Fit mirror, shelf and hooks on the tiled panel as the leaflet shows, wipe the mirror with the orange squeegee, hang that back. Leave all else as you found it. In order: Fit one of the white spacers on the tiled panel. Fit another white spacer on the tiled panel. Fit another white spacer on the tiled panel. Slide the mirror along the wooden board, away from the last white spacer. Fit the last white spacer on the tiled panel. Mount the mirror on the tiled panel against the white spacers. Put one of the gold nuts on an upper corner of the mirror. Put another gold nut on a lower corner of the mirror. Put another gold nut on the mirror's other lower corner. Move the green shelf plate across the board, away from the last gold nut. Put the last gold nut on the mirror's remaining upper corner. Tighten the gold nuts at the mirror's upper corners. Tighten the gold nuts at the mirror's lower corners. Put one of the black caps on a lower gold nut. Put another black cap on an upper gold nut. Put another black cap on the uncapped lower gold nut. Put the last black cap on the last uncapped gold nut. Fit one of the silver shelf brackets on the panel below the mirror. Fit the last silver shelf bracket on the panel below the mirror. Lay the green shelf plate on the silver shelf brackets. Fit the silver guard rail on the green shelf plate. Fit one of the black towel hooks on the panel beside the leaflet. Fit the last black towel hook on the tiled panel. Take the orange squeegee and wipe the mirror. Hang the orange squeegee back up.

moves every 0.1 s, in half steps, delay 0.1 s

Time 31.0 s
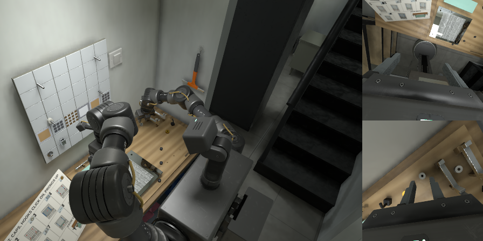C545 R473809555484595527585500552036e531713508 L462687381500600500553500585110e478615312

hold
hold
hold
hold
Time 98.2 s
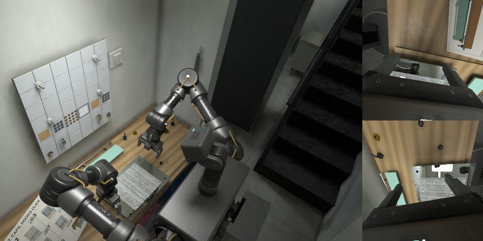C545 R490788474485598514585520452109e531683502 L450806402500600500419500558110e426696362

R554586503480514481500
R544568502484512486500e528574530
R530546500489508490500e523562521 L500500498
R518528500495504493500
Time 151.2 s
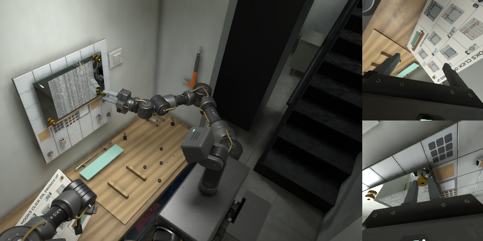C545 R430710497405495530490598486025e551714517 L425761374472590532404472495110e424672302

R489500509500500500514
hold
hold
hold
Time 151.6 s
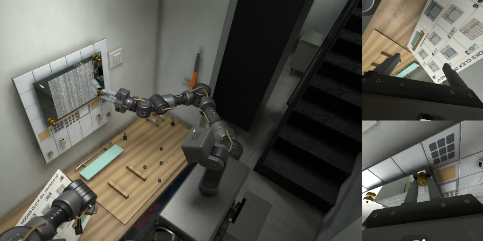C545 R429710498405495530490598486025e550714517 L426761374471590532404472495110e424672302

hold
hold
hold
hold
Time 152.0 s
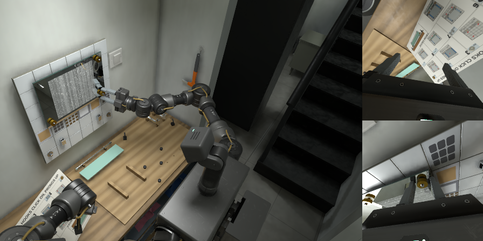C545 R428711499405495530490598486039e550714516 L425762374472591532404472495110e424672302

hold
hold
hold
R518500488
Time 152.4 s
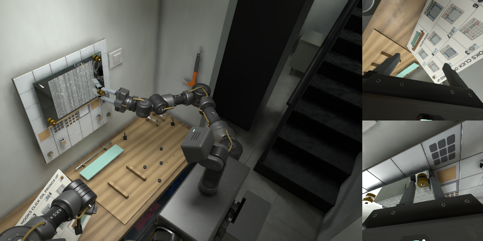C545 R428710499405495530490598486039e550714516 L425761374472590532404472495110e424672302

R536500475500500500504
R552506461
R552518457499502496511
R531546464495504481500e498478500 Le498500500
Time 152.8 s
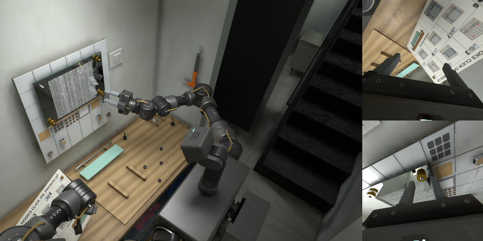C545 R434711494405495530490598486043e553715517 L425761374472591532404472495110e424672301

R504572472492508469509e467444487
R489586480491510462500e438438477
R486592486491512462510e424452467
R487592490491512462500
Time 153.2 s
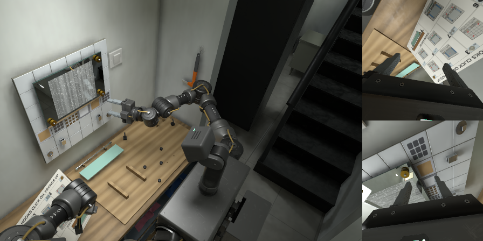C545 R437724488407513534507598481059e548707516 L425761374472590532404472495110e423672302

R487592488489512460509
R487596488490512458500
R488596486490512458508e416490450
R488596484490512458500e424488449
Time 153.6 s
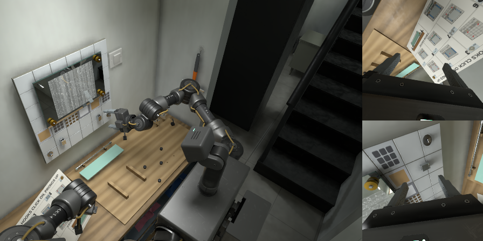C545 R435742485417539539530592473078e531703508 L425761374472590532404472495110e423672302

R488594482490512458500e429480446
R488594482489510460500e435476445
R490594483489510460500e439490445
R492590483489510460500e441506445
